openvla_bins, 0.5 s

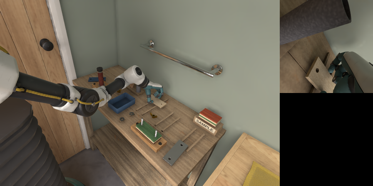R 93 47 897, 29 92 26, 73 -39 56, 26, tips 16 18 107, 16 75 108, 6 43 73, -10 40 65, -21 39 59. Base. Camera 572, 4 -81 -59

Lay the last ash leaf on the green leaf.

128 123 124 128 128 128 30 128 131 127 128 124 126 128 128 125 128 129 125 128 129 126 128 128 128
